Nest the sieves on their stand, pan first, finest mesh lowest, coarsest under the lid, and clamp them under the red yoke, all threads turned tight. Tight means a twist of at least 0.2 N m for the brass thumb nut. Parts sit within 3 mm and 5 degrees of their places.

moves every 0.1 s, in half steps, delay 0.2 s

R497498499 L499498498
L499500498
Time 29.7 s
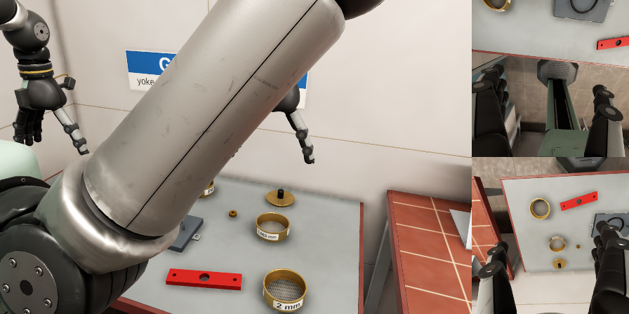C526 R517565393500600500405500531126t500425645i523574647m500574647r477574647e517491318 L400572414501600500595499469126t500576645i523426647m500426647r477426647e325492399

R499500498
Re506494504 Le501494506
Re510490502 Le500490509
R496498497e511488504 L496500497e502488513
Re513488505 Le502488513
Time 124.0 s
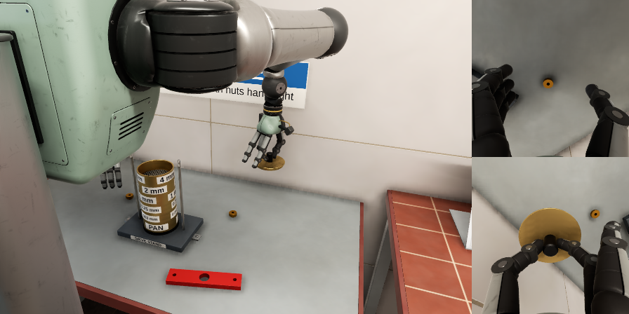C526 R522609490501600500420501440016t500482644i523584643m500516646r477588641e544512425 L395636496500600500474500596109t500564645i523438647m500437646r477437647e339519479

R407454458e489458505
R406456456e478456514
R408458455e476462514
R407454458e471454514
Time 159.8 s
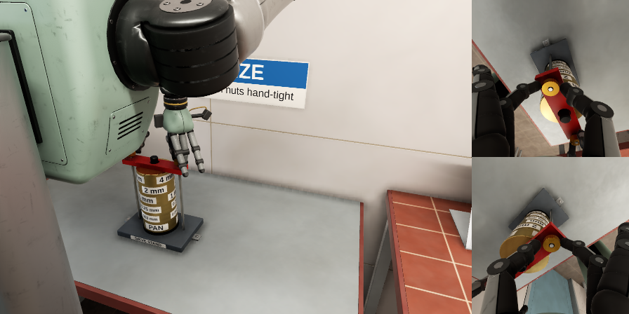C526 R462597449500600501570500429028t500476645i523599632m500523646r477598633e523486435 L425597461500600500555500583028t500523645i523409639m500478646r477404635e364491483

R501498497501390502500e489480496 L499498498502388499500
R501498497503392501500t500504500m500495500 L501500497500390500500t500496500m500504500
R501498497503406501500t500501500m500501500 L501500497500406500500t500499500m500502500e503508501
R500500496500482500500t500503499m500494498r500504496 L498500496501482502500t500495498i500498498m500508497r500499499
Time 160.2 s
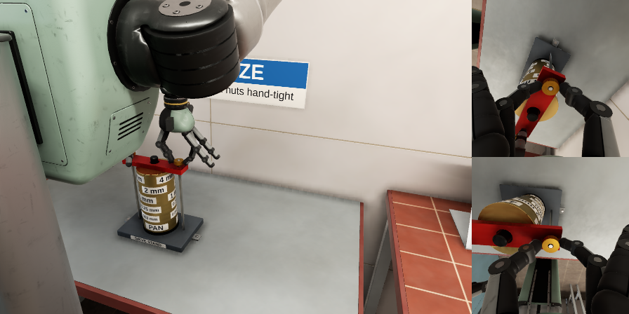C526 R462597449500600500600500502023t500479645i523601630m500520647r477598634e521482434 L425597461501600500476500597024t500521645i523401633m500480647r477400632e363493484

R501500497500562500500t500507498i500498502m500488496r500501499 L500498496500564500500t500492497i500501501m500514495r500502502
R501500497500600500500t500510497i500494505m500483494r500498502 L501498497500602500500t500490497i500504503m500516494r500506504
R500498496497610499500t500509497i500492507m500486495r500496503e510518502 L501498497500610500500i500506504r500507505e505486497
R500498496497610499500t500509496i500493506m500485494r500495503 L501498497500610500500t500490497i500506504r500506505
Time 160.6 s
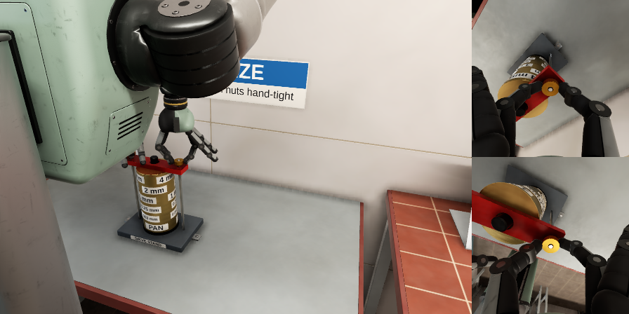C526 R462598449500600501600500498020t500480645i523600631m500518646r477596635e522484434 L425598461500600499481501598020t500520644i523403634m500483646r477402633e364493484

R498498496498610501500i500493505r500496503 L501498497500612500500i500507504r500507504
R499498498498610501500t500509497r500494504e512520501 L501498497500610500500i500507504r500507504e505488497
R499498498498610501500i500497502r500494504 L501498497500610500500i500507504m500515494r500506504
R498498496499610498500i500496502r500497502 L501498497500612500500i500507504r500507504
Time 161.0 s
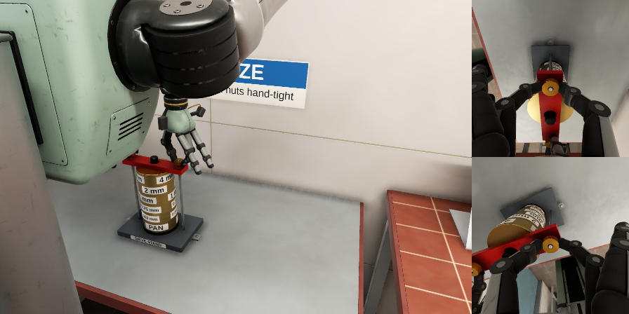C526 R463598449500600500559500419020t500481644i523590639m500518646r477591639e524487434 L425598461500600500567500575019t500519644i523412640m500483646r477413640e365490483

R497498499499608498500i500496502r500498501 L501498497500610500500i500507504e504486498
R497498499498608501500i500496502 L501498497500610500500i500506503r500503501
R497498499498610501500i500495503e507516501 L501498497500610500500r500502501
R498498501500610500500i500495503r500498501 L501498497498610501500r500503501
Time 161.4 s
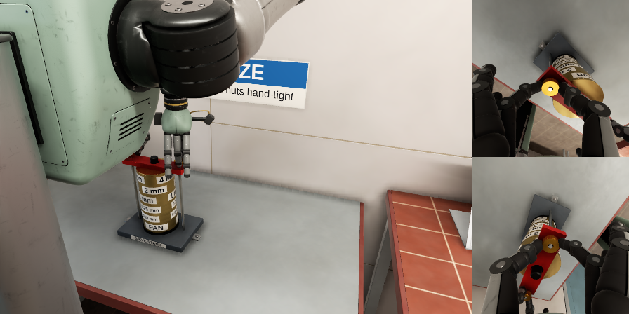C526 R463598449500600500492500400020t500481644i523586641m500518646r477586641e526492435 L425598461500600500599500512019t500519645i523419644m500483646r477419644e366487482

R498498501500610500500t500506498i500497501m500489496 L499498498498610501500t500493498m500512496r500502501
R498498501500610500500t500502499i500501499m500496499r500499500 L499498498500612500500t500498499i500499500m500504499r500500499e509486495
R498498501498602501500t500499500i500504498m500501500r500501499 L501498497500604500500t500501500m500499500r500498499
R498498501500564500500r500502499 L498498496500564500500
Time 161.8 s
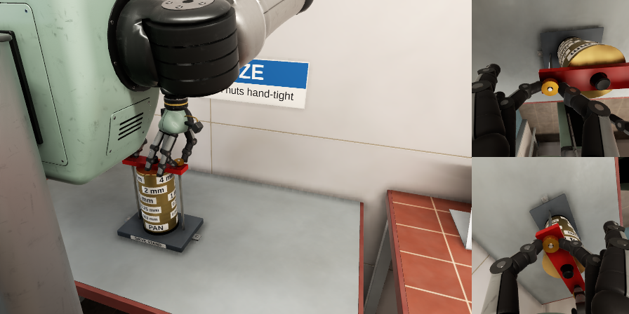C526 R463598449500600500421500438020t500481644i523581644m500518646r477584642e528496435 L425598461500600499576500435020t500519645i523422645m500482646r477421645e367485482

Rt500499500 L499498498t500501500
Rt500499500m500500499 Lt500501500m500500499
R499500498500500500500t500498500m500501500 L499498498500500500500t500503500m500499500
Rm500501500 Lm500498500
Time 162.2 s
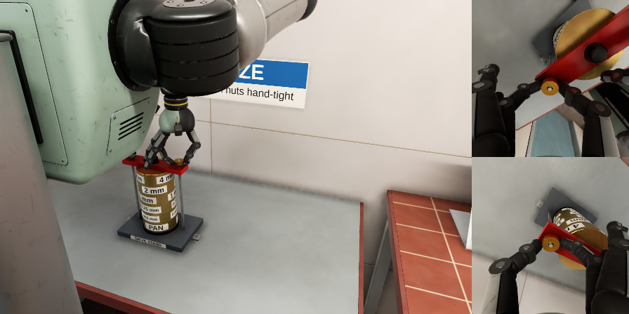C526 R462598449500600501404500472024t500479644i523586642m500521647r477586641e528498435 L425598461500600500546500411023t500521645i523420645m500480646r477419643e368484481

R501498497
R501498497i500505496m500501500r500505497 Li500492495r500492496
R501498497500474500500t500499500i500510493r500509494e497490499 L501498497500476500500i500488493r500487492
R500498496500430500500r500509494 L501498497502432499500i500486492m500499500r500487491
R500498496500400500500i500509493r500509493 L499498498502400499500i500487491r500488491e495510503
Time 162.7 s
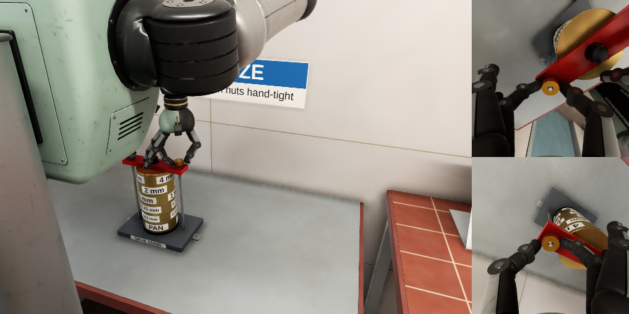C526 R462598449500600500405500470027t500477645i523588640m500522646r477589640e528497435 L425597461500600500547500412028t500524645i523417643m500478646r477414642e368484481

R498498496503390501500i500507494r500507494 L498500496500390500500i500490492r500491493
R499498498503390501500i500506495e495480498 L500500496500390500500i500492494
R501498497502388499500 L501498497502388499500r500496497
R501498497503390501500 L500498500502390499500e496510502
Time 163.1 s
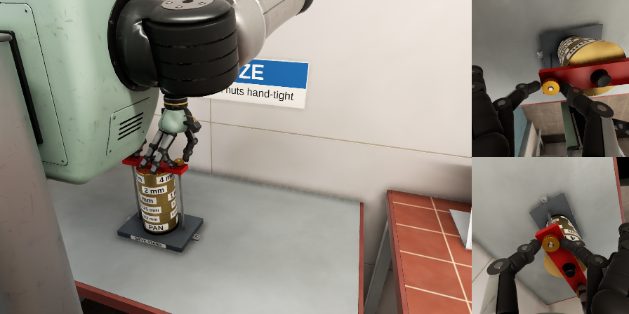C526 R462598449500600500458500409028t500476645i523599631m500522646r477597634e526493435 L425598461500600500597500475029t500524645i523400632m500478646r477400631e366487482

R500500496501390502500i500502499 L499500498500388500500
R499498498503390501500e490480498 L501498497500388500500i500499499
R499498498503388501500 L501498497502388499500
R499498498503390501500 L501498497502390499500e499510503
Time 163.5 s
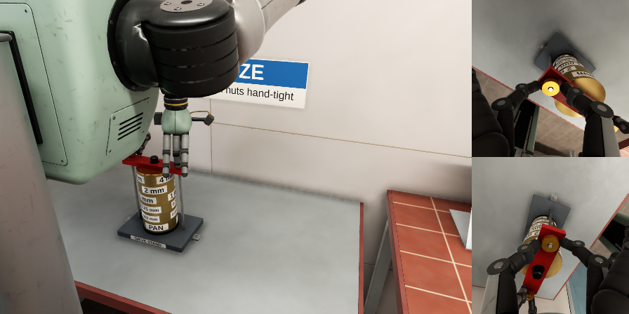C526 R462598449500600500529500404028t500476645i523603629m500522646r477597634e525489435 L425598461500600500589500546029t500524645i523398630m500478646r477397629e365489483

R500500496502390499500 L500500496500390500500
R500498496502390499500t500503500m500497500r500505495 L501498497500390500500t500497500m500503500
R499498498501388502500t500504500m500495500e487478497 L499498498500388500500t500495500m500505500e496510500
R501498497501390502500t500504500 L499498498502388499500
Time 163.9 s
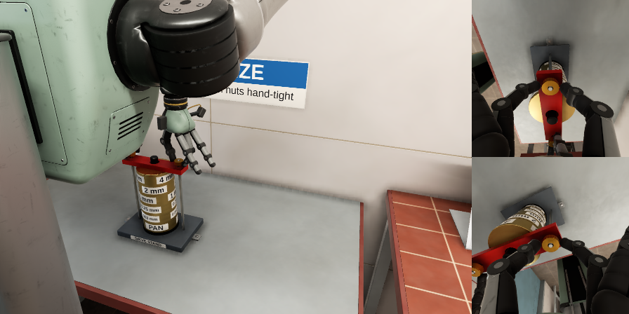C526 R462598449500600500590500456028t500476645i523603629m500522646r477597634e522485435 L425598461500600500527500596028t500524645i523398629m500478646r477397629e364492483

R501498497503390501500t500504500m500495500 L501498497502388499500t500495500m500505500
R498498496503438501500t500501500m500497499 L500500496500438500500t500498499m500504499
R499498498500526500500t500505499i500498501m500491497r500503497 L501500497500526500500t500494497i500504503m500510496r500504503e502494499
R501500497498590501500t500508497i500495504m500485494r500500499 L501500497500590500500t500490496i500506505m500515494r500506505
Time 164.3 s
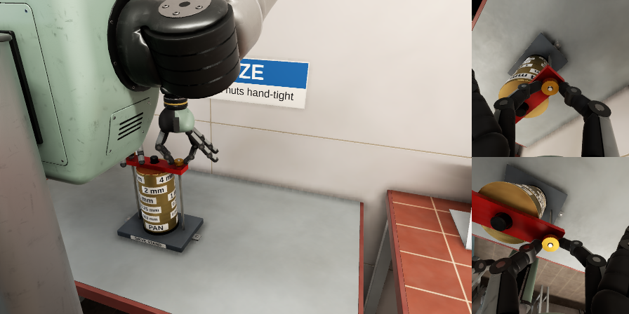C526 R462597449500600500595500532022t500480645i523603629m500519647r477598634e520481434 L425597461500600500450500586022t500521645i523398629m500481647r477397629e363494484

R501500497497610499500t500509496i500494505m500483493r500497503e511520504 L501498497501612502500t500490496i500506505m500515494r500506505
R501500497497612499500t500510496i500494505m500483493r500496503 L501498497499612503500t500490497i500506505m500515495r500506505
R500498496499612498500i500494505m500484494r500496503 L499498498498612501500i500506505r500506505e505488497
R500498496499614498500i500493505r500496503 L501498497500612500500i500507505r500507505
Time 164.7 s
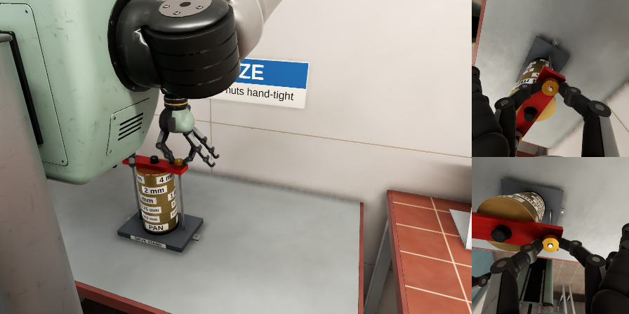C526 R462598449500600499596500471019t500481644i523598633m500517646r477594636e522485434 L425598461500600500510500599020t500519644i523403634m500482646r477403634e365492483

R499498498499612498500i500493504r500496502 L501498497500612500500i500507504m500515494r500507504
R499498498498612501500i500494504r500498501e509518500 L500498496500612500500i500506504e505490497
R501498497498612501500i500493504r500498501 L499498498500612500500i500507504r500505503
R501498497499612498500i500493504r500495503 L499498498500612500500i500507504r500507504
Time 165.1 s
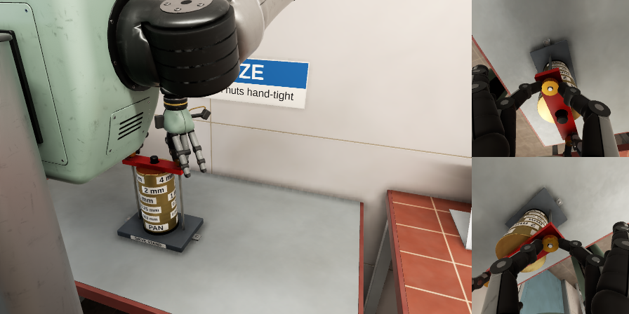C526 R462598449500600500542500409019t500481644i523589640m500517646r477589640e525489435 L425598461500600500581500559019t500519644i523412640m500482646r477412640e366489483

R499498498499612498500 L501498497500612500500i500504502r500507504e507488496
R499498498497614499500 L501498497500614500500i500503501r500504502
R501498497498612501500i500497501r500498501e506516499 L499498498498612501500
R501498497500612500500t500505499i500499500m500492498 L499498498498612501500t500495498m500508497
